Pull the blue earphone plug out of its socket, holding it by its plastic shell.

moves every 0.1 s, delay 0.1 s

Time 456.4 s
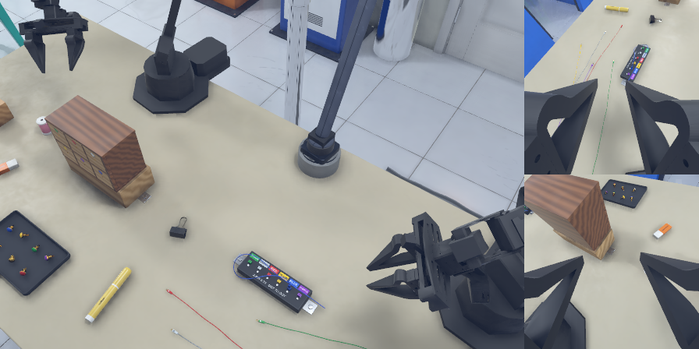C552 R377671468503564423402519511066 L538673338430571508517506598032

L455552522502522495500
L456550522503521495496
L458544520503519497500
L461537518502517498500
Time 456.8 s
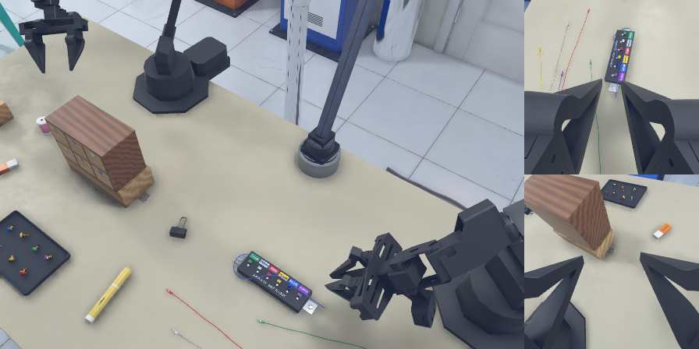C552 R377671468503564423402519511066 L525691345440576527544503590023

L468529515502513499500
L475521512501510499497
L481513508501506500500
L486506505
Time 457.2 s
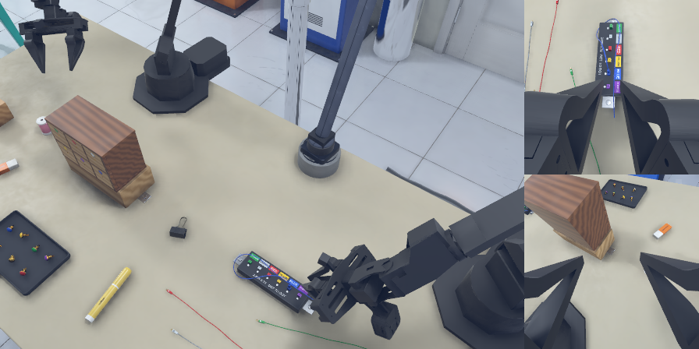C552 R377671468503564423402519511066 L517702350448577537558500582020

L490501502500502501500
hold
hold
hold
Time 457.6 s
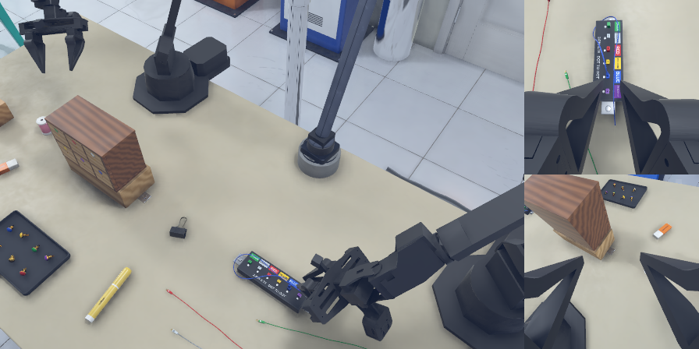C552 R377671468503564423402519511066 L515704351449577538559499581020

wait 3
L493498500501500502500
L489502500502499502500
L485507501504498503500
L481510502505496503500
L481510502504496503500
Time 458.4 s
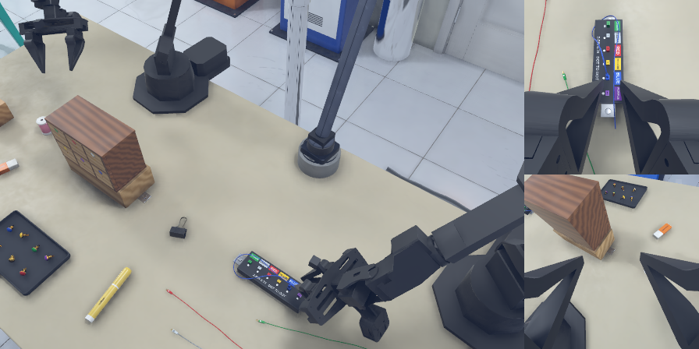C552 R377671468503564423402519511066 L515705351449577539559498580020

L482508502504496502500
L486505503
L490501502502498502500
L492498501
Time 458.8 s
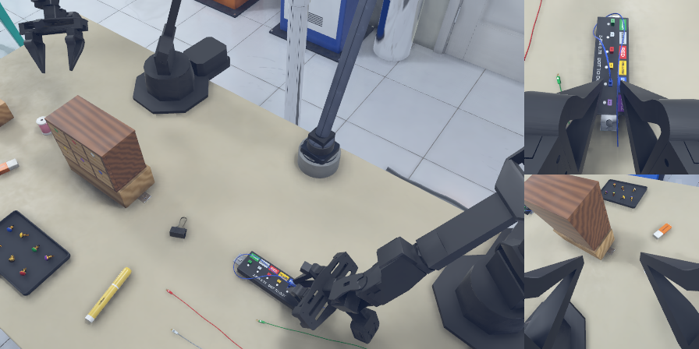C552 R377671468503564423402519511066 L510710352447574541557494582020

hold
hold
L495496500
hold
hold
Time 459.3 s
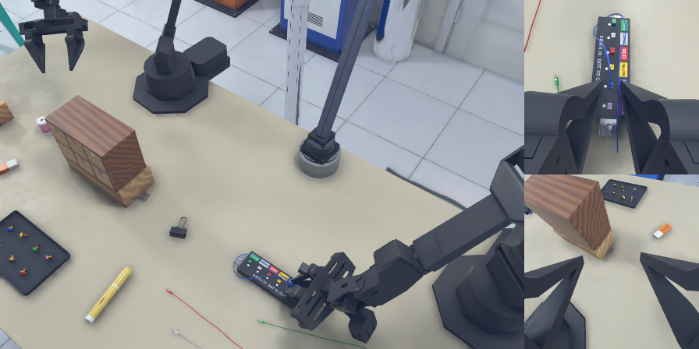C552 R377671468503564423402519511066 L510711353447573542556493583020

hold
L495495499501500502500
L494494499501500501481
L494493499
hold
L495494499501500502500
hold
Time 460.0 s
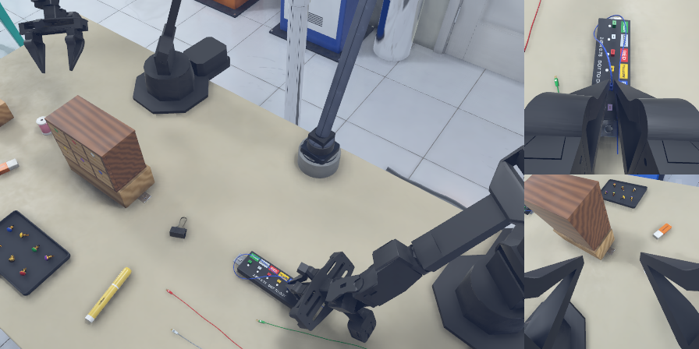C552 R377671468503564423402519511066 L509710353447573542555492583003

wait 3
L494489500500500503500
L493484500500500505500
L492482500
L491480500500500506500
L491478500
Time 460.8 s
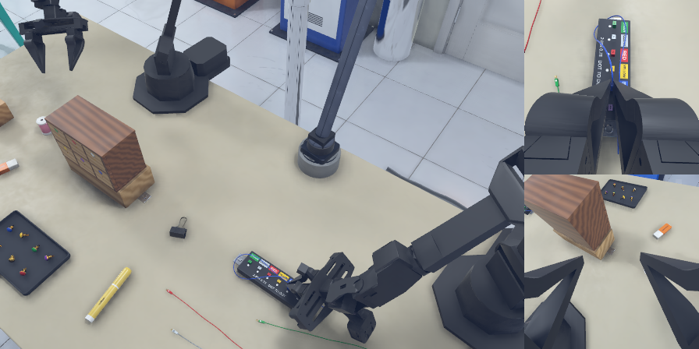C552 R377671468503564423402518511066 L509710353447573543556492583002

L490476500
L490474500
L490474500
L493476501
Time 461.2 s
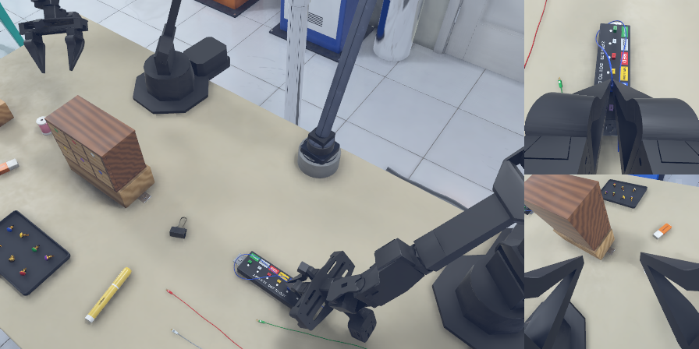C552 R377671468503564423402518511066 L509709352446572543556492583002

L496477501
L497477500
L497477500499501503500
L497480500
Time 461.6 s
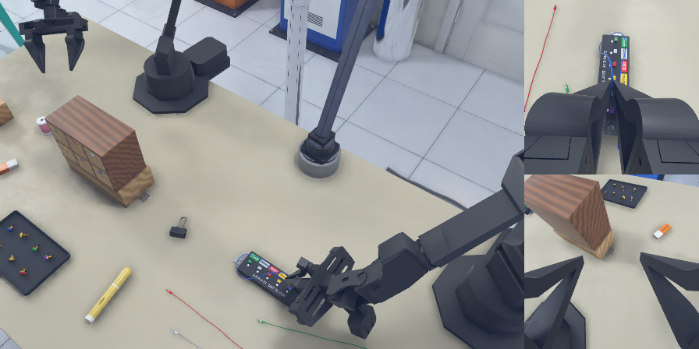C552 R377671468503564423402518511066 L508704353445572543555493583002

hold
hold
hold
hold
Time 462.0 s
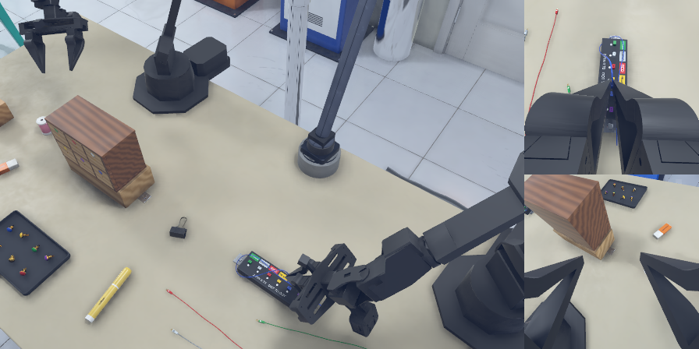C552 R377671468503564423402518511066 L509702353446572543556493583002

L496488501
L498487504
L503488511499500503500
L510490518499500502500
L516495524
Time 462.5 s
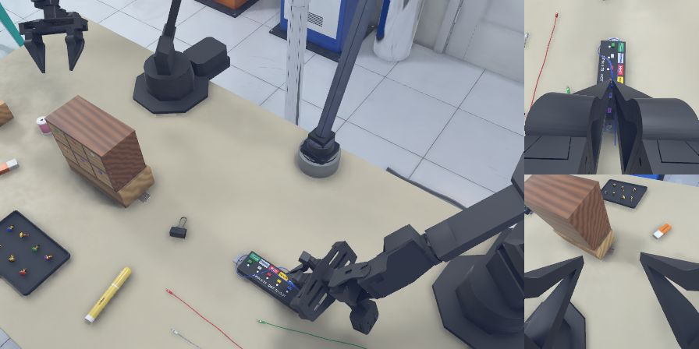C552 R377671468503564423402518511066 L509701354445572543556493583002

L519500526500500501500
L518507524
L515513521500499500500
L511518515
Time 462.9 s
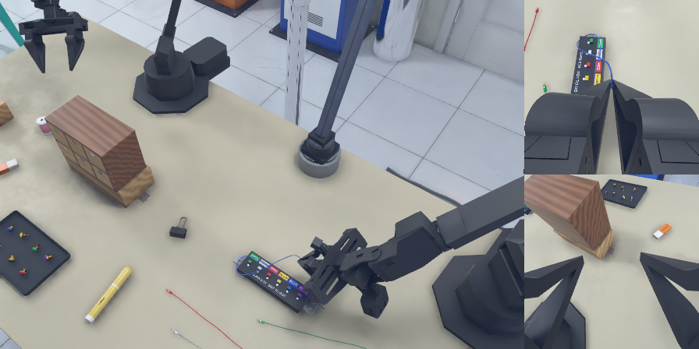C552 R377671468503564423402518511066 L516704362446573543557493582002

L508521510
L505524506500499499500
L503522503
L501517502
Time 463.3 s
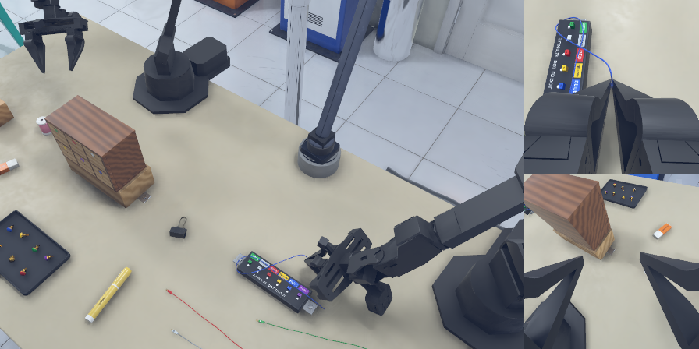C552 R377671468503564423402518511066 L518711365447573542557494582002

L501512501
hold
L500503501
hold
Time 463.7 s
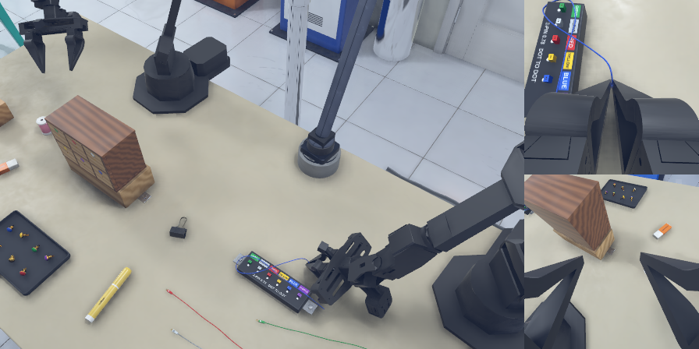C552 R377671468503564423402518511066 L519715365447573542556493583002

hold
hold
L500500500500500500515
hold
hold
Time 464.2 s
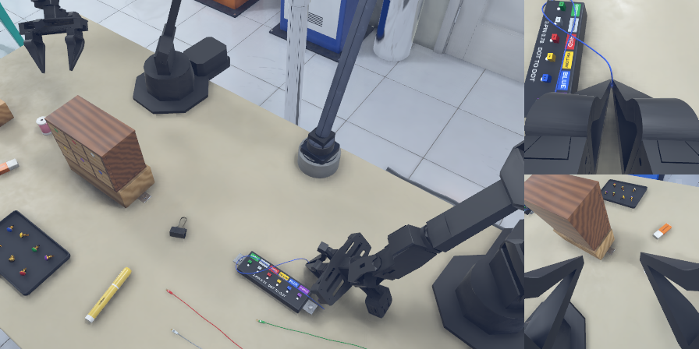C552 R377671468503564423402518511066 L519715366447573542556493583005

hold
L501498500
L504493497
L509485493500500500509
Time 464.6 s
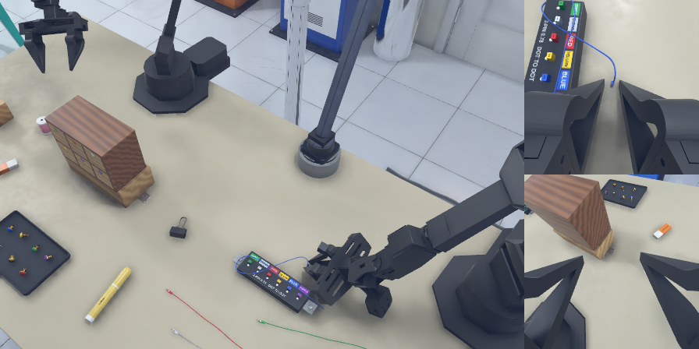C552 R377671468503564423402518511066 L519715366447573542556493583017

L515468487
L520453483500500502512
L522446482
L522447484
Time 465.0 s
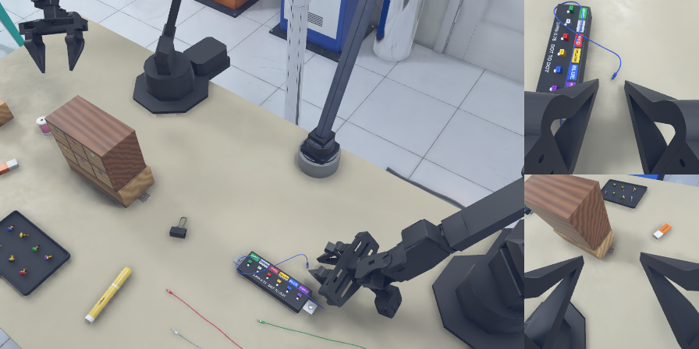C552 R377671468503564423402518511066 L523709363447574543554490584031

L517458488
L511469492
L504479495
hold
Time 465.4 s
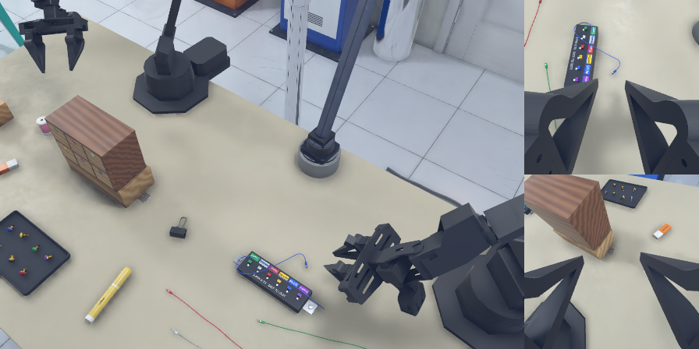C552 R377671468503564423402518511066 L529697359448574543554490583031

L497490498
hold
hold
hold
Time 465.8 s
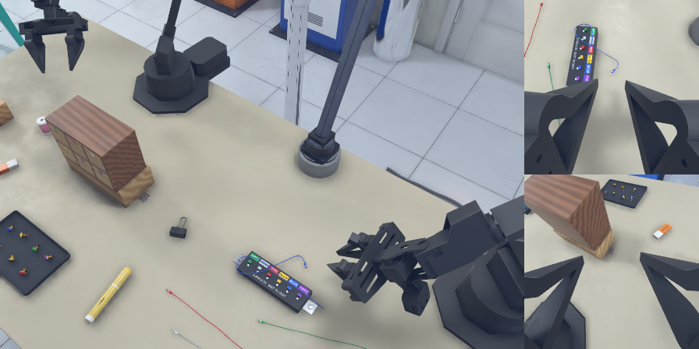C552 R377671468503564423402518511066 L530695358448574543555491583031

hold
hold
hold
hold
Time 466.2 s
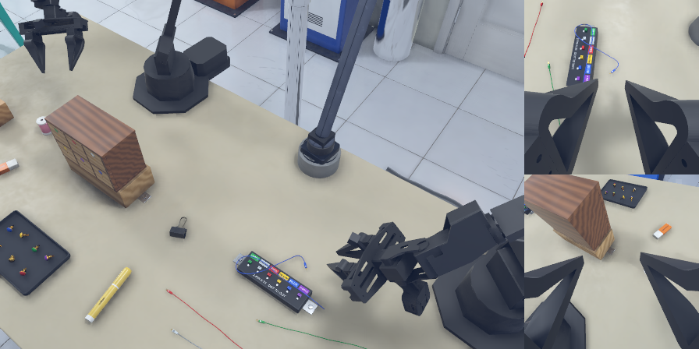C552 R377671468503564423402518511066 L530695358448574543555491583031

hold
hold
hold
hold
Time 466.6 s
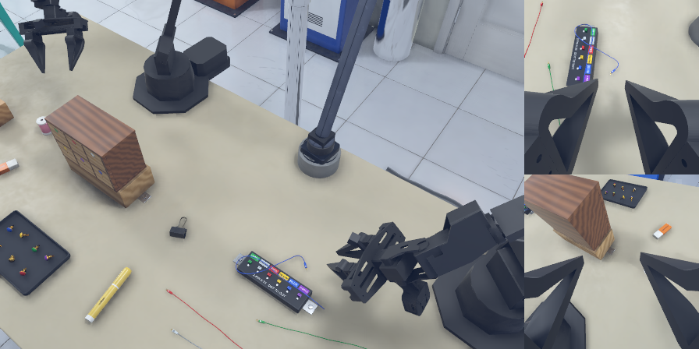C552 R377671468503564423402518511066 L530695358448574543555491583031

hold
hold
hold
hold
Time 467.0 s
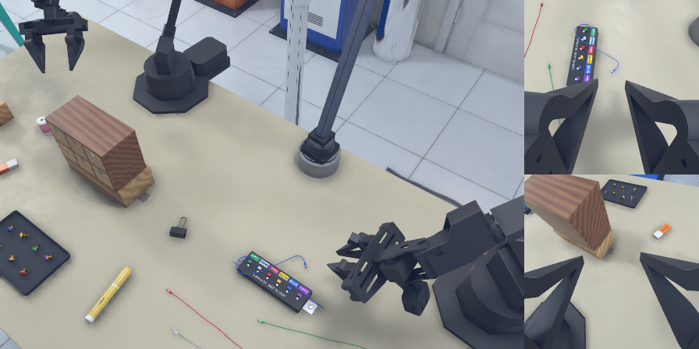C552 R377671468503564423402518511066 L530694358448574543555491583031

hold
hold
hold
hold
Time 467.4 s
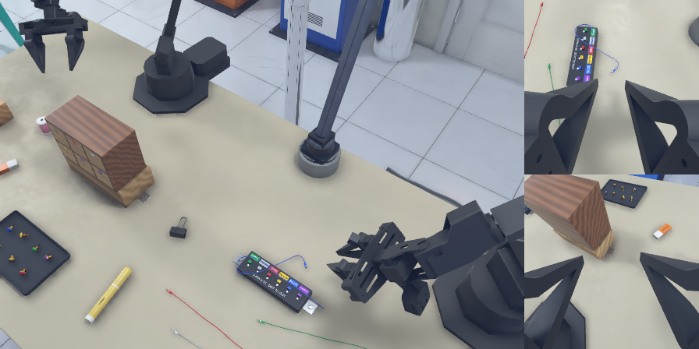C552 R377671468503564423402518511066 L530694358448574543555491583031

done
